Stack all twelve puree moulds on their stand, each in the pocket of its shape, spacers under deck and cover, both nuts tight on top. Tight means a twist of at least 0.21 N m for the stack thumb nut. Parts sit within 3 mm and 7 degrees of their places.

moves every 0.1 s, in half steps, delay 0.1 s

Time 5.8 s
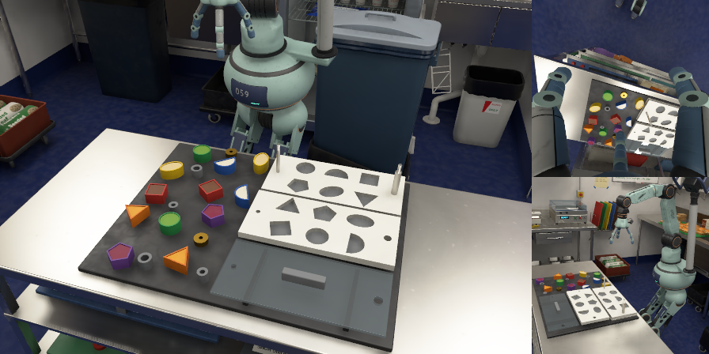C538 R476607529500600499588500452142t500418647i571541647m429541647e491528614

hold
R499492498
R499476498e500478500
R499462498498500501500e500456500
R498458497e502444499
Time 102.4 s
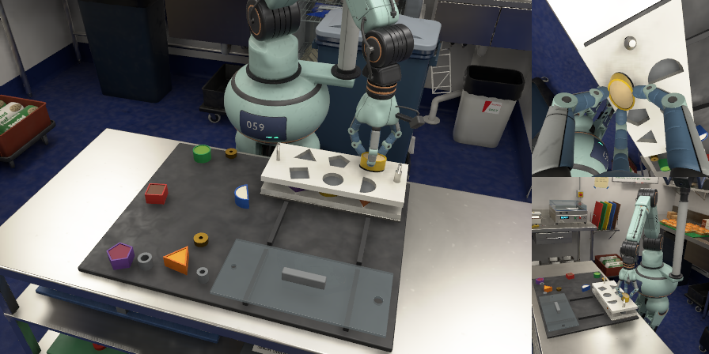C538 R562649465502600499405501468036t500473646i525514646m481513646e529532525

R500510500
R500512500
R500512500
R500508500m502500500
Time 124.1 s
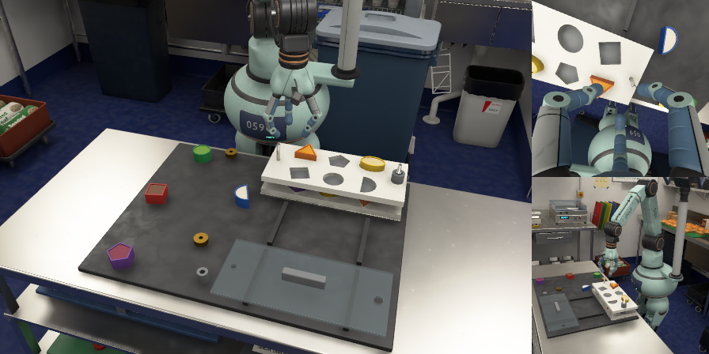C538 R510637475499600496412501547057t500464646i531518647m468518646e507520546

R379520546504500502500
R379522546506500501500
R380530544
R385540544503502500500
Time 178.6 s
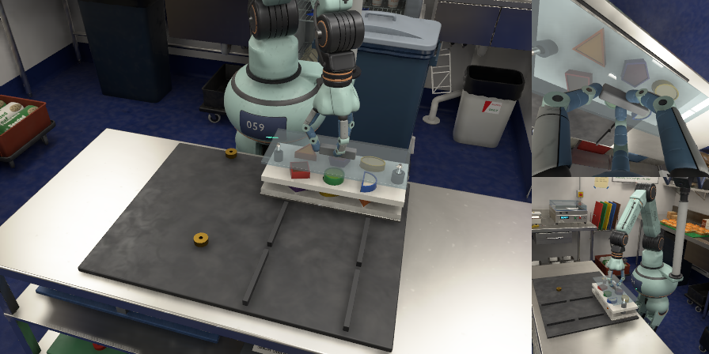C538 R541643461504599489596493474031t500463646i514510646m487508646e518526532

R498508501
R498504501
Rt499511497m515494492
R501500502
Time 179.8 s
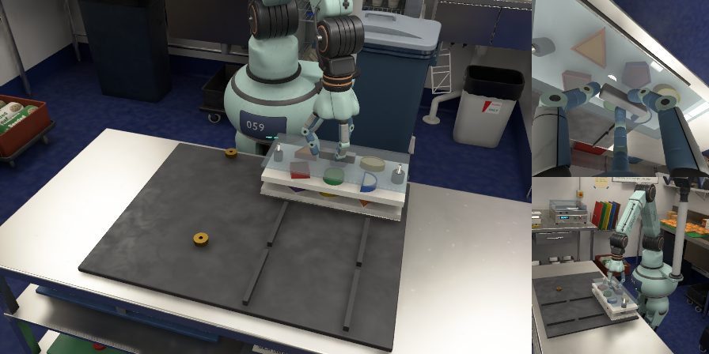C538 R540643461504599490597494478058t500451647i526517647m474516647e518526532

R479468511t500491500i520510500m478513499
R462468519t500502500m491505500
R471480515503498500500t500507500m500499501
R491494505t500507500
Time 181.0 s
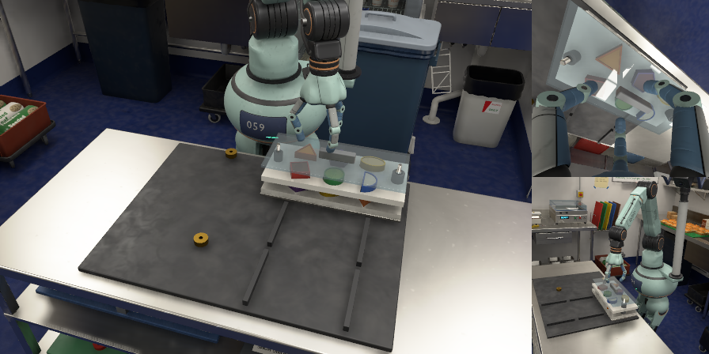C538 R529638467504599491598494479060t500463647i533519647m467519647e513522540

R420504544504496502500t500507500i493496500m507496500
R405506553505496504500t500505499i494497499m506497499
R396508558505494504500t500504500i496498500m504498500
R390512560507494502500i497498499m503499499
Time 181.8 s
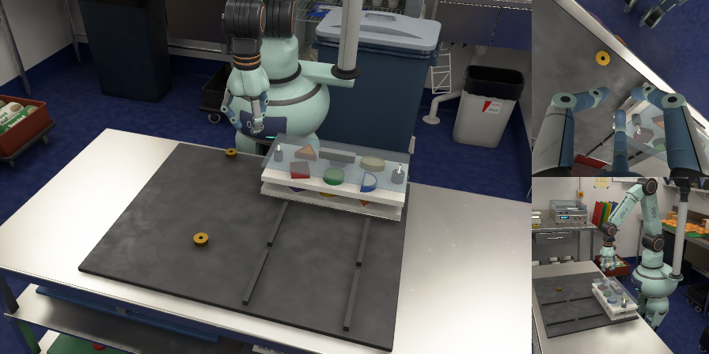C538 R488646490501600498599498486036t500474645i522513645m478513645e502519548

R450572526504496502500t500505499i494497498m506497498
R473562514t500496502i505503502m496503502
R489544506
R497526502
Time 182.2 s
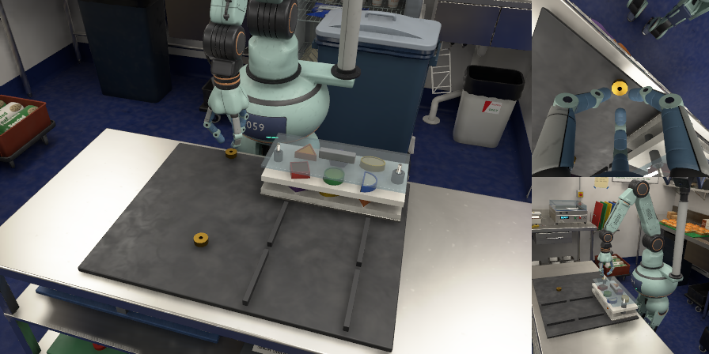C538 R481659494501600500599499488036t500473646i522513646m478513646e496523538

R498514501m497501501
R500506500
hold
hold
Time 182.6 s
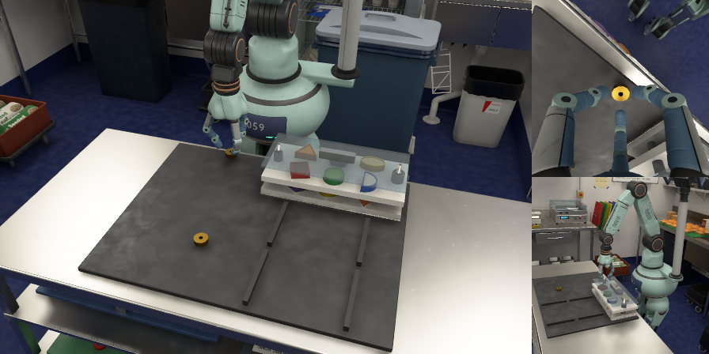C538 R481661494500600500599500487041t500471647i525514647m476514647e496524537

hold
R500516500
R500530500
R502528499
R502518499
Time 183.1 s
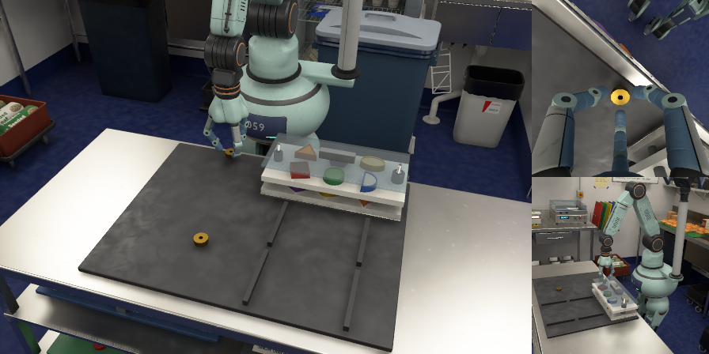C538 R481665494500600500599500487041t500471647i525514647m475514647e495526533

R500508500
hold
hold
hold
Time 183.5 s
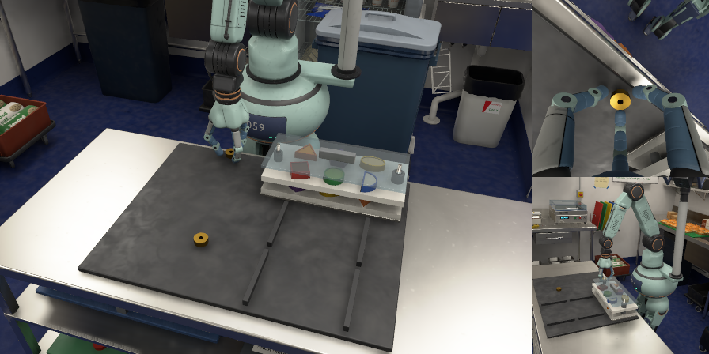C538 R481667494500600500599500487041t500471647i525514647m475514647e494527532

Rt500506500i496497500m504498500
hold
Rt500506500i496497500m504498500
Rt500506500i495498500m504497500
Rt500506500i496498500m504497500
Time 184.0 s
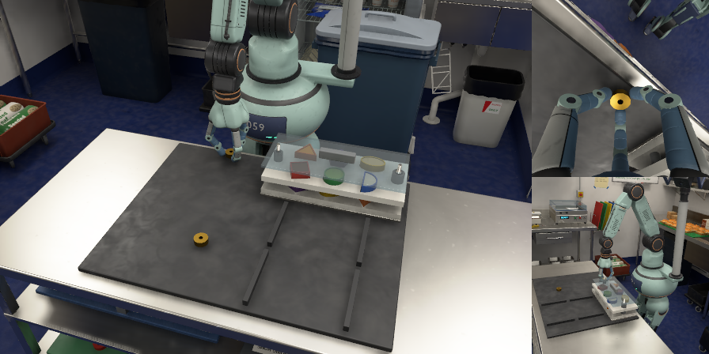C538 R481667494500600500599500487030t500478647i520511647m480512647e494527532

Rt500503500i495498500m504497500
Rt500500499i500499500m502499500
Rt500505497i494496497m506497497
Rt500510496i489493495m510495495
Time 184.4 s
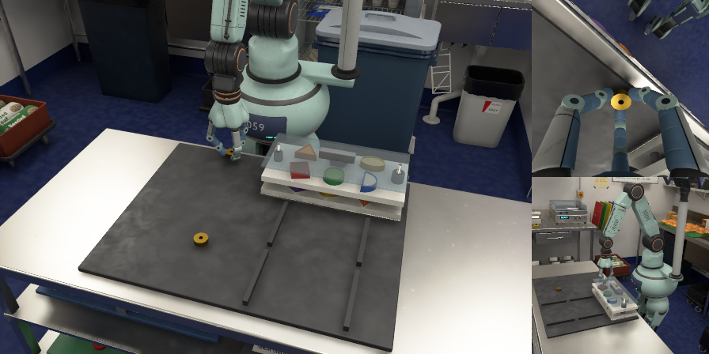C538 R481667494500600500599500487025t500480646i518511647m482510647e494527532

Rt500513495i485492493m514492493
R500488500i486492492
R502468499
R509446495501494502500i486491492
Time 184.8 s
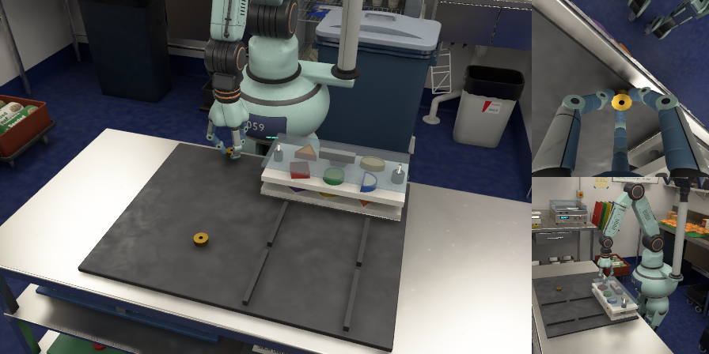C538 R481664493500600500599500487023t500482646i518511646m483510646e495525534

R523426490501482502500i486491493
R543418480500466500500
R565420470500452500500
R587432458500444500500
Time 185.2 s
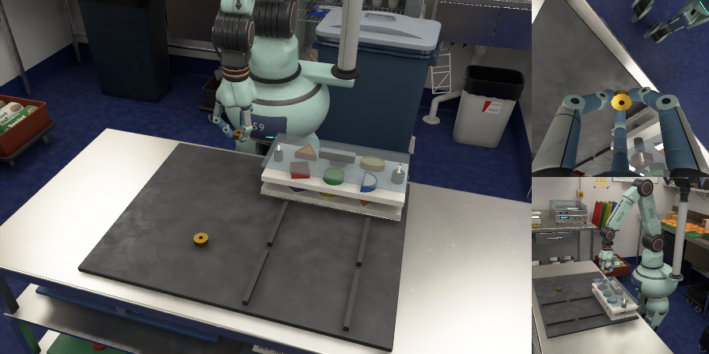C538 R493645488499600500599501517023t500482646i518511646m483510646e502520547

R602450452500438497500
R608468450500436497500
R612482446499434498500
R612490446499436498500
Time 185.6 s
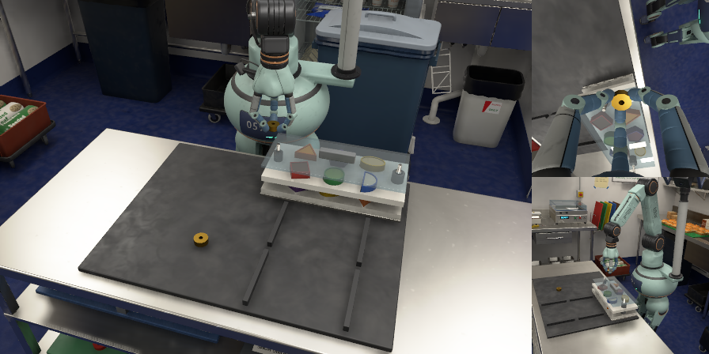C538 R513639479499600499583501556023t500482646i518511646m483510646e508520545

R614492448502436499500
R615492446502434499500
R612492446499434498500
R616492444499432498500
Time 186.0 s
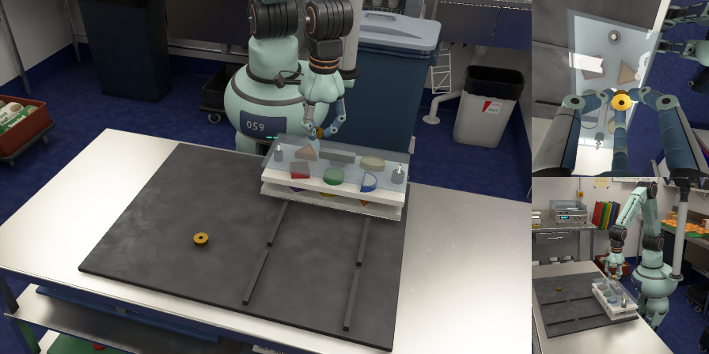C538 R538636468498600500547501588023t500482646i518511646m483510646e517524536

R615492446500434497500
R614494448500436497500
R608494450499440498500
R593494456499450498500
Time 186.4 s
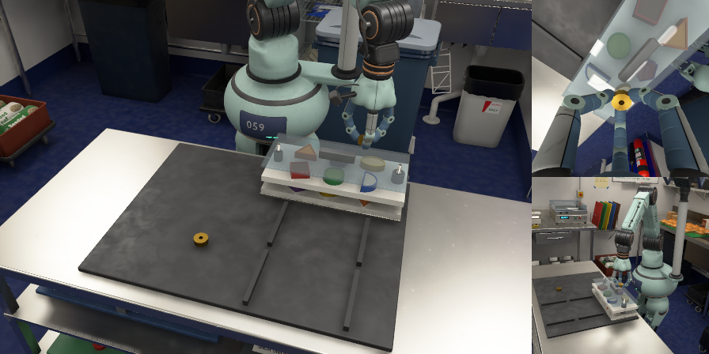C538 R562634456499600499501501600023t500482646i518511646m483510646e528531526

R572496465499466498500
R552496475499480498500
R530498487499490498500
R515500493
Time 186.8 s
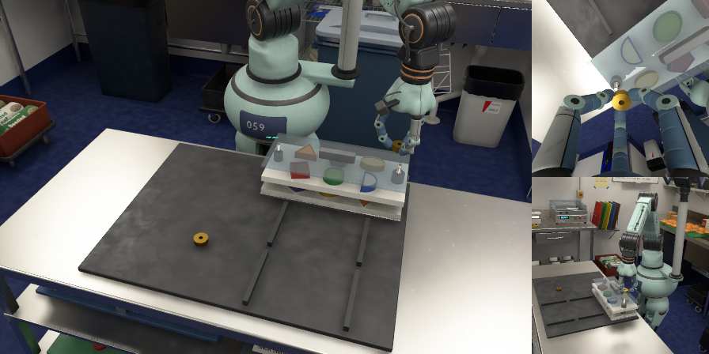C538 R575634451499600499483501598023t500482646i518511646m483510646e535537521

Rm513494494
R502500499
hold
hold
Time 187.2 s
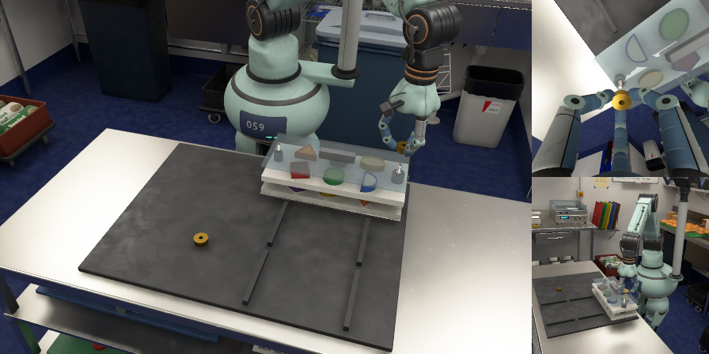C538 R575633450500600499483501598023t500482646i518511646m483510646e535537521

hold
R500504497500488500500
R502512496501476502500
R503522498501476502500
R502530499500480500500
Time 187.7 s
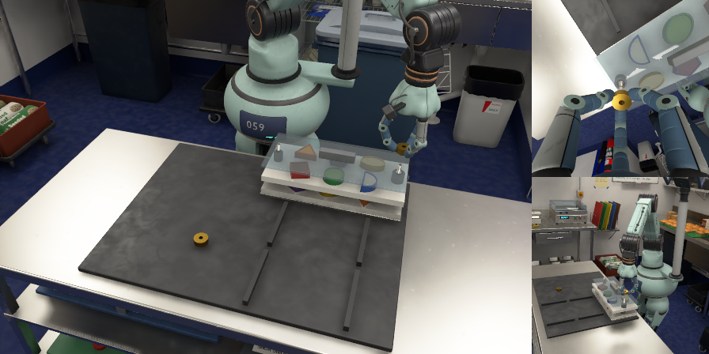C538 R575635450499600499472501596023t500482646i518511646m483510646e536538519

R502526499
R500520500500496500500
R500514500
R500510500
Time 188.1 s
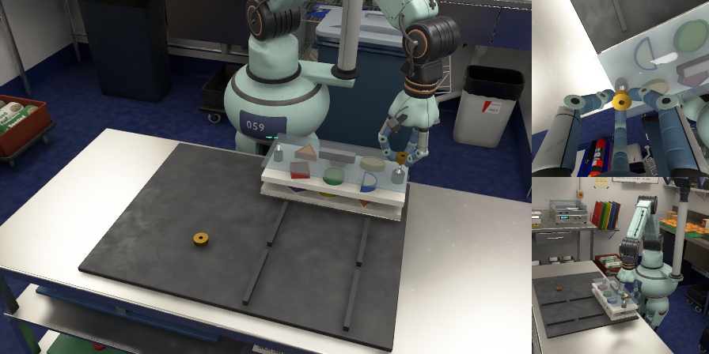C538 R575641450499600499465501594023t500482646i518511646m483510646e537540518

R500510500
R500512500
R500514500
R500510500
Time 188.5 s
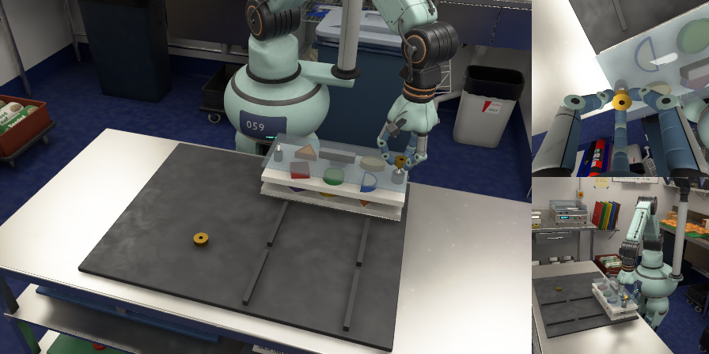C538 R575643450499600499465501594023t500482646i518511646m483510646e537541517

R500506500
Rt501509496m512492493
hold
hold
R502500499500512500500
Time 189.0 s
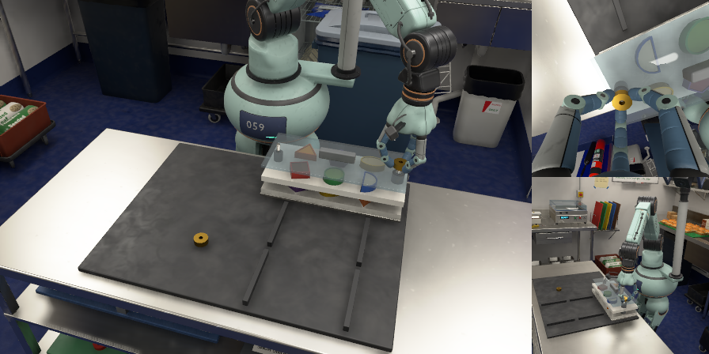C538 R575644450499600499465501594023t500482646i518511647m483510646e537541517

R502500499500530500500
R500500500500562500500
R500500500500592500500
R500500500500608500500
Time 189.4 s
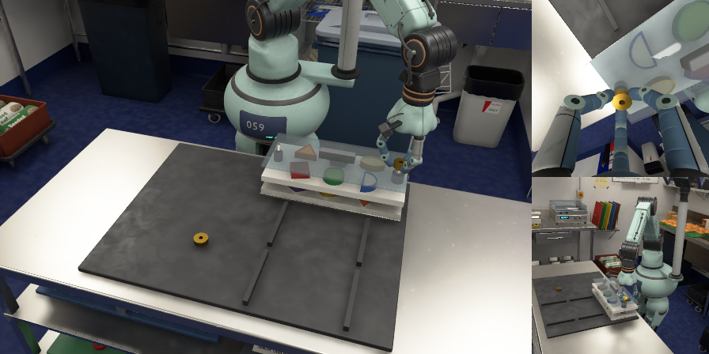C538 R575644450499600500508501600023t500482646i519510647m484510646e537541517

R500500500500610500500i484493492m511492494
R500498500500612500500
R501498502499610498500
R501498502497610500500
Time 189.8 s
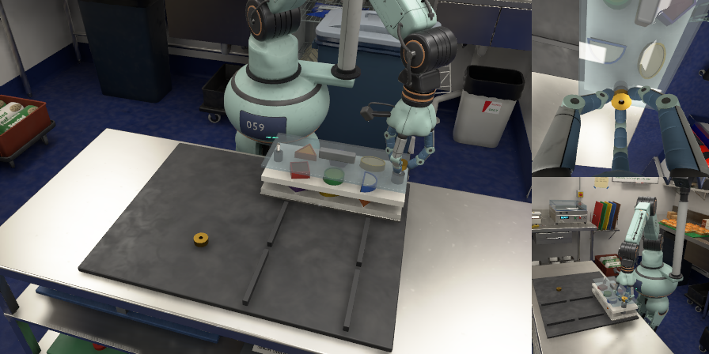C538 R575644450499600500573500569023t500481647i519510646m484509646e537541517

R501498502500610500500
R501498502500610500500
R501496502500608500500
R504496502498610501500
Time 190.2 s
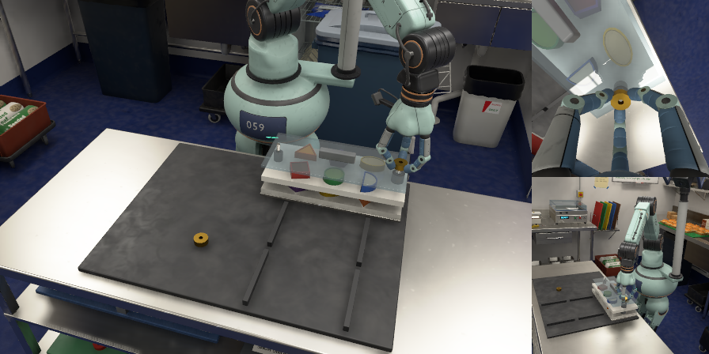C538 R575644450500600500600500493023t500481647i518510646m483509646e537541517

R504496502498610501500
R504496502497612500500t501512495m512495495
R503496500499612498500
R503496500499610498500
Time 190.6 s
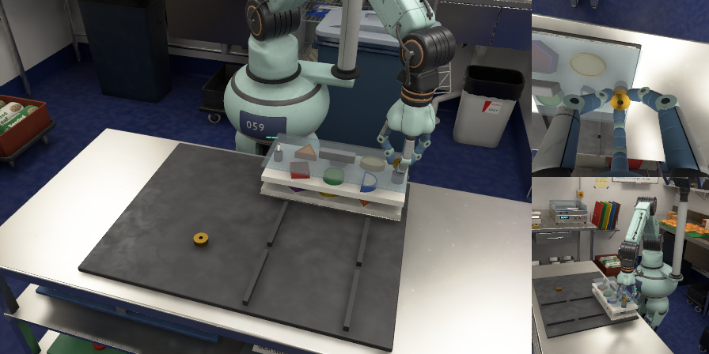C538 R575644450500600500563500422024t500481647i517510646m482508646e537541517

R504496499498610501500
R504496499498610501500
R504496499499612498500
R502496499499610498500t501511495i487491493m514494493
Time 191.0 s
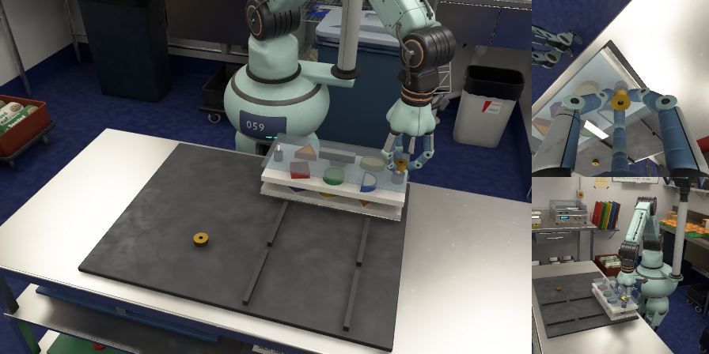C538 R575644450500600500476500403024t500482647i516511646m481509647e537541517

R502496499498610501500
R503496498498610501500
R503496498497610500500
R502496499497610500500
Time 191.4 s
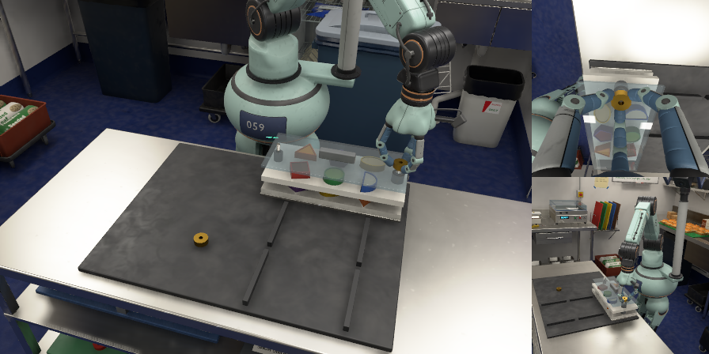C538 R575644450500600500412500452023t500482647i517511646m482510646e537541517

R502496499500610500500
R502498499500610500500
R502498499498612501500
R502496499498610501500
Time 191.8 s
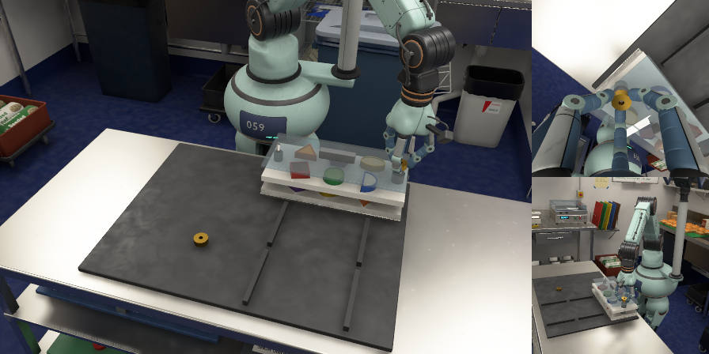C538 R575644450500600500403500523023t500482646i518511646m483510646e537541517

R500496500498602501500
R500498500500566500500
R500498500500524500500
hold
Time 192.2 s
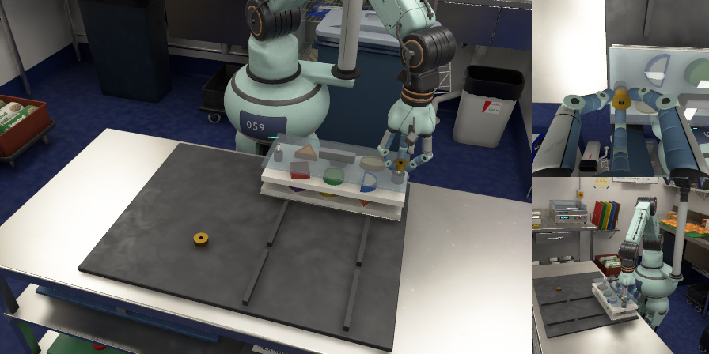C538 R575644450500600500432500574023t500482646i518510646m483510646e537541517

hold
R500498500500498500500t501508497i489494495m509494496
R500496500500494500500t500503499i496498499m503498499
R500498500500478500500t500499500i501500500m499501500
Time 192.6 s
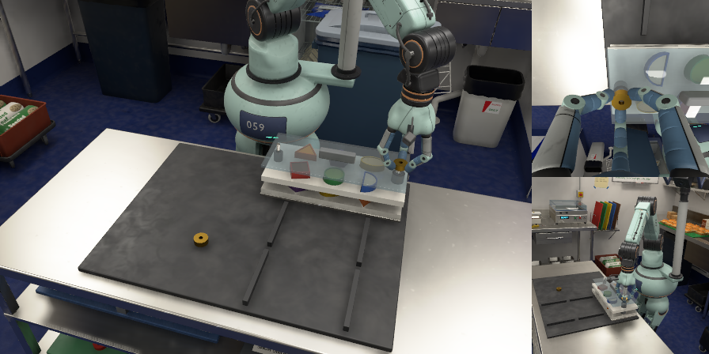C538 R575644450500600500431500572024t500482647i518511647m482510646e537541517

R500498500500454500500t500497500i503501500m498502500
R500498500500424500500m498502499
R500500500502400499500t500498500
R500500500502388499500
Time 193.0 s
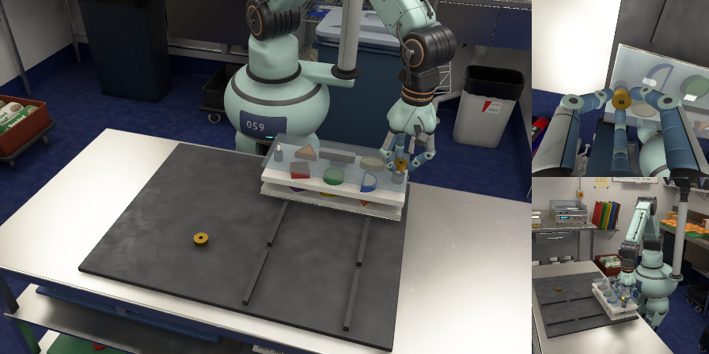C538 R575644450500600500404500528030t500479647i521512647m480512646e537541517

R500500500500386500500t500498500i499500500
R500500500500386500500m500500501
R500500500502386499500
R500500500502386499500
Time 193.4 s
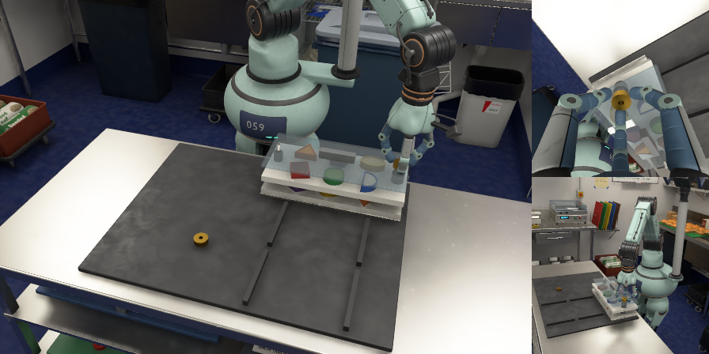C538 R575644450500600500411500455031t500477647i520512647m479512646e537541517

R500500500502384499500
R500500500500386500500
R500500500500386500500
R500500500502386499500
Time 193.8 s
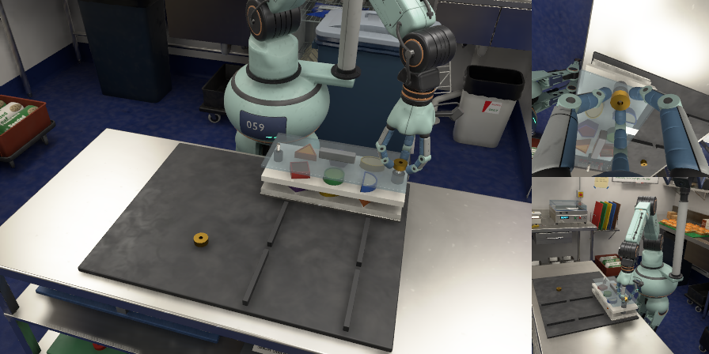C538 R575644450500600500475500403031t500477647i520512647m480512647e537541517

R500500500502386499500
R500500500500388500500
R500500500500386500500
R500500500502386499500
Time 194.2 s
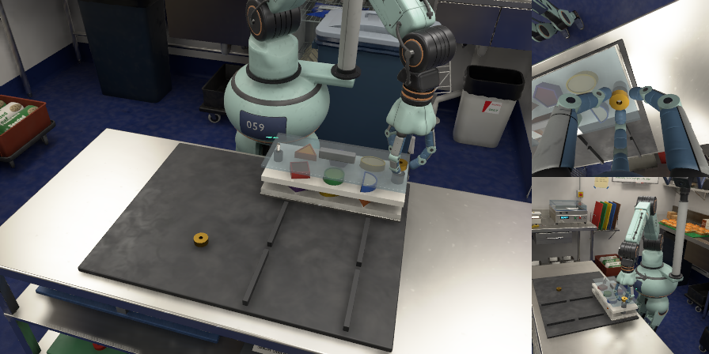C538 R575644450500600500565500424031t500476647i520512647m480512647e537541517

R500500500502386499500
R500500500500388500500
R500500500500386500500
R500500500500384500500
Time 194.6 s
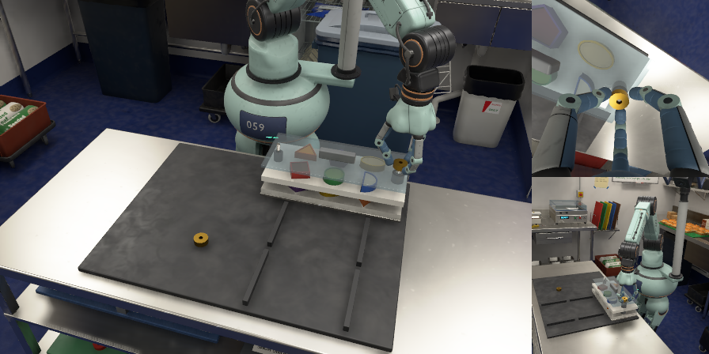C538 R575644450500600500600500499032t500476647i520512647m480512647e537541517

R500500500500386500500
R500500500502386499500
R500500500502386499500
R500500500500386500500
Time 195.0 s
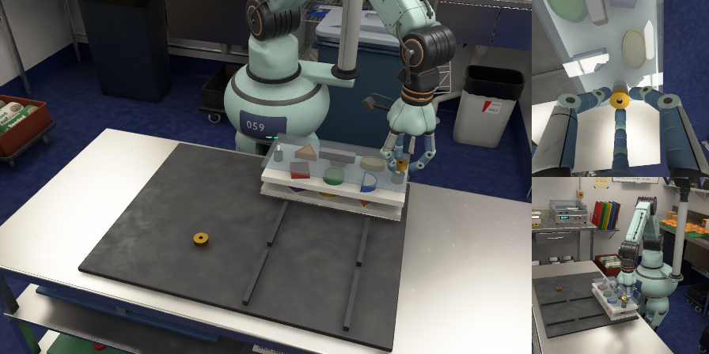C538 R575644450500600500574500568032t500476647i520512647m480512647e537541517

R500500500500386500500
R500500500500388500500
R500500500500394500500
R500500500500432500500
